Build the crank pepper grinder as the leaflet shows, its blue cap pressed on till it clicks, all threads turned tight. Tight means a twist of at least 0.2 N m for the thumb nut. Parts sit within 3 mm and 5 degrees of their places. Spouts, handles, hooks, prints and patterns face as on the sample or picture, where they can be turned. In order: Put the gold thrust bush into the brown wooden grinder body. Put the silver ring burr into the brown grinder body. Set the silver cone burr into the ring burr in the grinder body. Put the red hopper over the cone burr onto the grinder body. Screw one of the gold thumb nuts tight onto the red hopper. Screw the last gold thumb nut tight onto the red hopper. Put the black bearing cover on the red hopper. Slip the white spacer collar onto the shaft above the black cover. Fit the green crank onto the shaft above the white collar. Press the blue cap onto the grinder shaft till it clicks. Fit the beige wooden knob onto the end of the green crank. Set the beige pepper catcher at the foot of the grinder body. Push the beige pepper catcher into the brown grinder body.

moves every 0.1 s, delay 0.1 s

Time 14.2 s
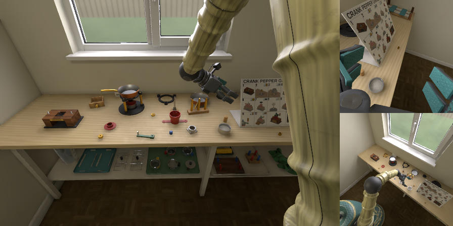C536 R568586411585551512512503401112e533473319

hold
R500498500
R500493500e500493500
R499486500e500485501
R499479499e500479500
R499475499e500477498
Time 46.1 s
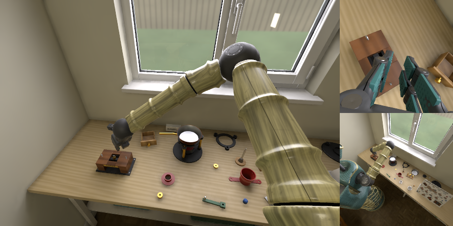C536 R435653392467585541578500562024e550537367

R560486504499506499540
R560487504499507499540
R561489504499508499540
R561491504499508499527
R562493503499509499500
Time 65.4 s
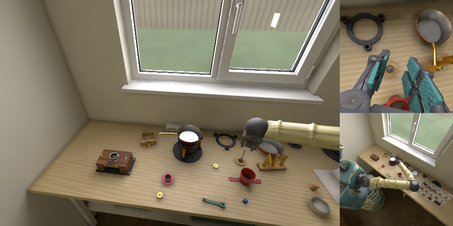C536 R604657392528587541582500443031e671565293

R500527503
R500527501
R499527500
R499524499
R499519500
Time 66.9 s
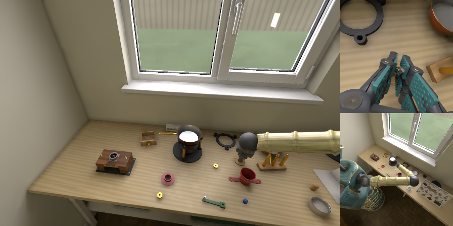C536 R604678394528587541582500443009e665564305

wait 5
R500499500
R500498500
hold
hold
hold
R499489500
R498477500501499500500
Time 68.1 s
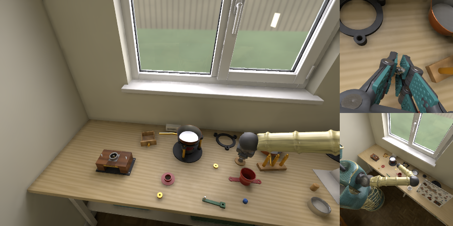C536 R604677394528587541582500443009e665564304

R492466500501498500500
R483460499500496500500
R470458501500494500500e497489502
R459459503500492499500e491482513
R452462503500490499500
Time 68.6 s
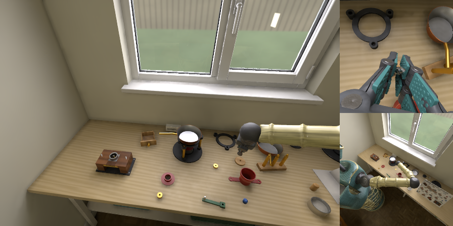C536 R597660394525587543585501448009e667561300

R448465503499489500500
R446468502500488500500
R445470502500487500500
R444473502500487501500
R443475502500487501500
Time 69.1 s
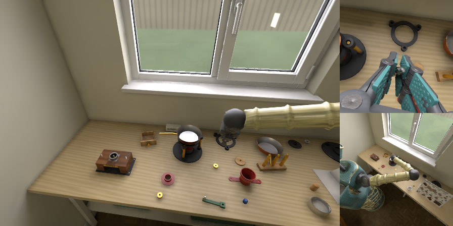C536 R570642396517586547594500467009e656546314

R442479502500486500500
R440481502500485500500
R439485500500485501500e467482527
R439489499500485501500e465484527
R439495499500485501500e461487529
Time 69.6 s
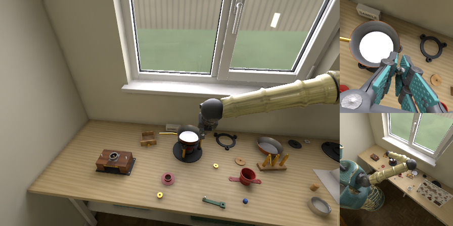C536 R538631397504586550600500492009e639533329

R438499499500485500500e458490530
R438503498500485500500
R438506497500485501500
R439507497500485501500
R439508498500485501500
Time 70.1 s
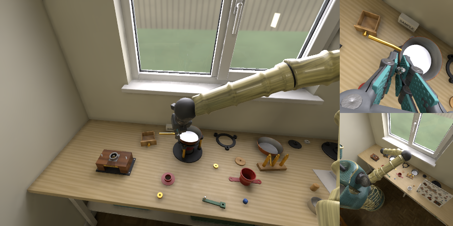C536 R505631396491587549598499519009e615527345

R438508499500486501500
R438508499500486501500
R439508499500487500500
R440508499500488500500e453509519
R439511498500488501500e453512518
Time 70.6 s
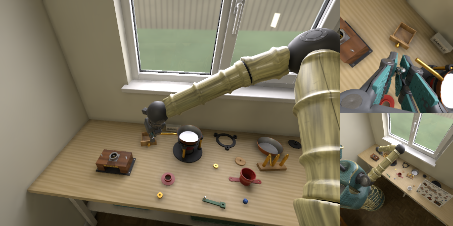C536 R472635395479587545590499544009e589527357

R440514497501488501500e452513516
R442517496501489501500
R445521495500490501500
R453524494500492501500
R463526494500494501500
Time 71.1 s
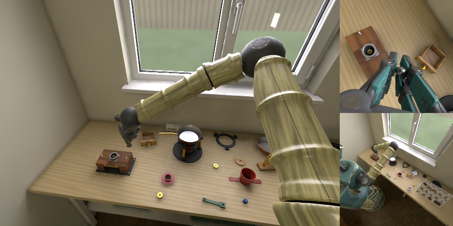C536 R441644393470587539579500562009e562534366

R474522495501496501500
R484517496501497500500
R494510498
R498503499
hold
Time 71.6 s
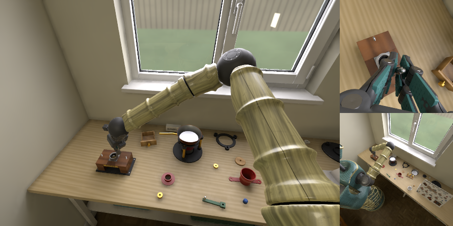C536 R428654390467587537574499567009e549542369

hold
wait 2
R501500501
hold
R501500500
hold
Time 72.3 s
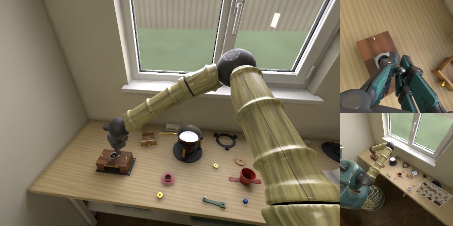C536 R428654391467587537574500567009e549542369

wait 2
R498500499
R496500499
R494500499
R494500499
R494500499
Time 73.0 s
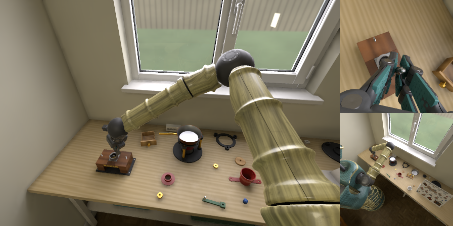C536 R426654390467587537574500567009e548542369

R495500499500500501500
R495500499
R494501499
R494501498500499500500
R494500498
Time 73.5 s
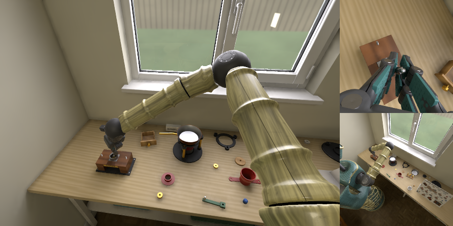C536 R423655390466586537574500567009e546543369

R494500499
R495500499
R496502499
R497503500
R498505500
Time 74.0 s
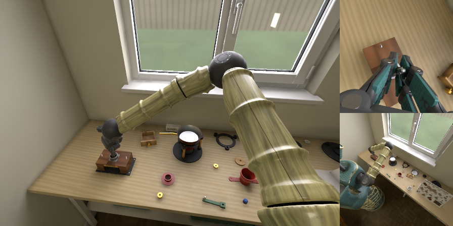C536 R421656389466587537574500568009e543544369

R499505500
R500505499
R500505499
R500506499
R500506500
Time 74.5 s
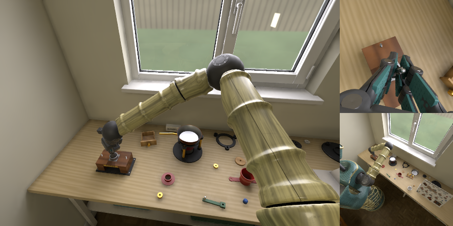C536 R420658389466586537574500568009e542546370

R500505500
R500505499
R500505499
R500504499
hold
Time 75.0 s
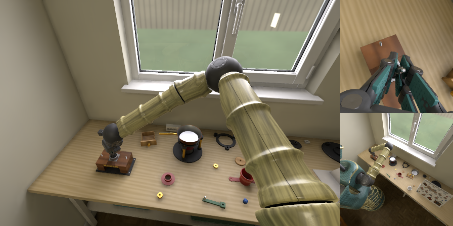C536 R420661390466586537574500568009e541548370

R500500500
hold
hold
hold
hold
hold
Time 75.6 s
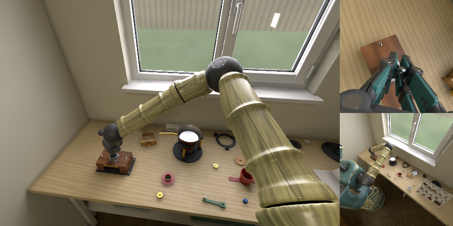C536 R420661390466586537574500568009e542548370

R499500499499500500513
hold
R500500500500500500500
hold
R500494500
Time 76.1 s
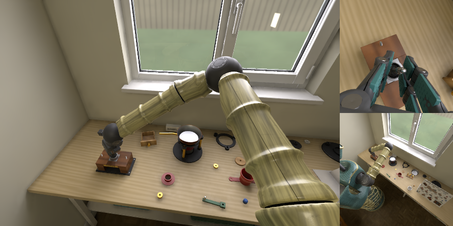C536 R420661389466587536574501568022e542548370

R500484500
R500472500
R500463499
R504456500500501500500
R512452500500503499500
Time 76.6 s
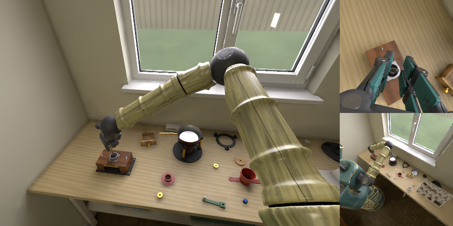C536 R420648389466586537574501568022e544540368

R527460499499506499500
R545478497499510499500
R557493497499514499500
R561500497498516499500
R560504497498517499540
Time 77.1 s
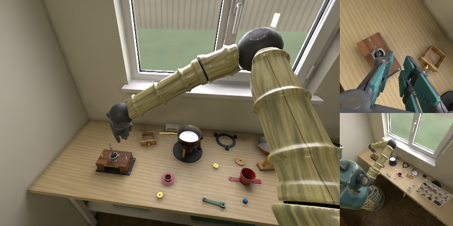C536 R441634388473587541584501554022e559527363

R559505496498518499540
R560507496498519498540
R561507496497520498540
R561508497497521499540e538503491
R560509496497522499535e538506491
